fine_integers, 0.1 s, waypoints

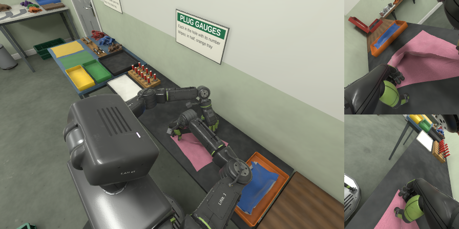R 376 177 20, -1 -20 -98, -1 98 -20, 31, tips 15 24 124, 21 70 126, 4 70 125, -12 70 121, -28 72 110. L 550 117 18, 0 8 -100, 14 99 8, 35, tips 15 -23 124, 22 -75 126, 5 -71 125, -13 -71 122, -28 -73 109. Base. Camera 46 -208 794, 41 52 -75, 78 -63 -1
37601,17710,1976,143,-31166,3176,3108,1525,2384,12383,2104,7016,12567,362,6969,12486,-1236,7001,12145,-2780,7230,10950,54966,11651,1752,-2162,-31258,-1313,3453,1503,-2336,12418,2189,-7470,12578,460,-7110,12519,-1264,-7095,12163,-2795,-7257,10935,0,0,0

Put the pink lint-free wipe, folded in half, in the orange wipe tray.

37475,17554,1376,180,-31179,3137,3532,1538,2381,12384,2207,7896,12683,365,6976,12482,-1239,6995,12149,-2772,7214,10949,56228,13203,1252,-2101,-31287,-1497,3208,1530,-2403,12422,2090,-6830,12494,360,-7010,12519,-1261,-7101,12159,-2788,-7276,10936,1,-69,0
